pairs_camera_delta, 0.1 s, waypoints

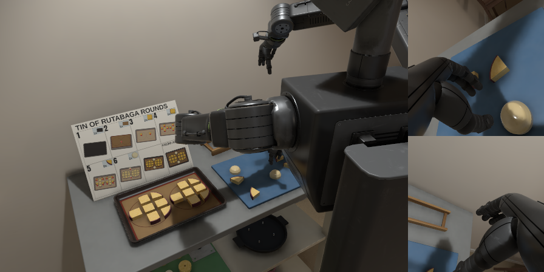R 218 -246 1070, 6 86 51, -13 -50 85, 81, tips 13 -10 103, 18 89 104, 3 90 105, -11 90 102, -24 88 86. L 281 93 1195, 5 86 51, -61 43 -66, 37, tips 12 -15 104, 20 -64 106, 5 -64 106, -8 -34 55, -18 -33 50. Base. Camera 781, -6 -86 -51

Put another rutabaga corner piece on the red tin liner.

R: position x=+1 y=+0 z=+0 rotation rx=+0.1 ry=-0.1 rz=+0.0 | L: position x=+82 y=-10 z=+20 rotation rx=+1.1 ry=+11.2 rz=+6.1 grip=-1 thumb thumb_x=+0 thumb_y=-1 thumb_z=+0 index index_x=+1 index_y=+0 index_z=+0 middle middle_x=+0 middle_y=+0 middle_z=+0 ring ring_x=+0 ring_y=+0 ring_z=+0 little little_x=+0 little_y=+0 little_z=+0 | base forward=+0 left=+0 turn_left=+0.0
